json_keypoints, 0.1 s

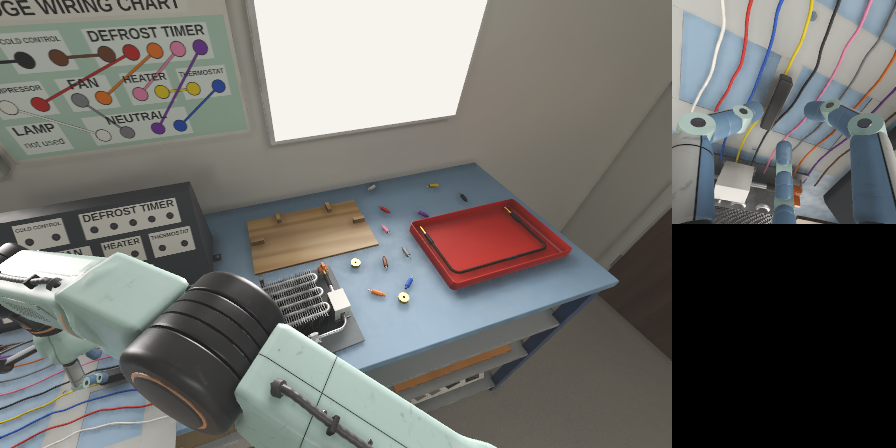R 406 526 61, 0 1 -100, 99 -12 0, 46, tips 0 -31 146, 27 15 147, -27 16 146. Base. Camera 54 186 633, 69 -22 -69, -30 -95 0
{"arm": {"points": [405.2, 525.7, 181.0, 373.0, 530.3, 61.0, 438.3, 522.6, 61.1], "thumb": [0.0, -31.1, 146.4], "index": [26.6, 15.3, 146.7], "middle": [-26.7, 15.5, 146.4]}, "base": [0.0, 0.0, 0.000]}

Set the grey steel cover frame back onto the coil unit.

{"arm": {"points": [405.9, 525.7, 171.2, 373.1, 526.4, 51.1, 439.4, 526.0, 51.2], "thumb": [0.0, -31.2, 146.7], "index": [26.2, 15.7, 146.8], "middle": [-27.8, 16.2, 146.1]}, "base": [0.0, -0.1, 0.000]}
